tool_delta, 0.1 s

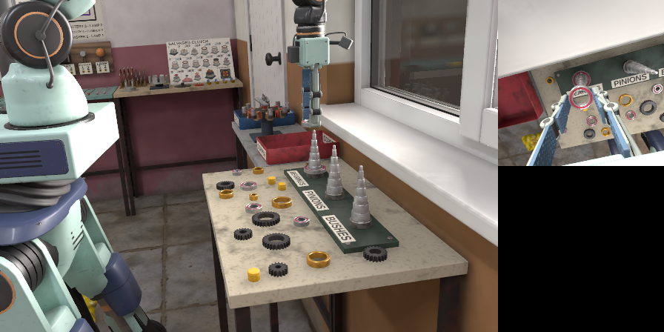R 134 241 1125, -1 100 0, 17 0 -99, 44. Base. Camera 1206, -2 30 95, 100 6 0

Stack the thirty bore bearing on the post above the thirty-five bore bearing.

R506502503500501501490 B500500500
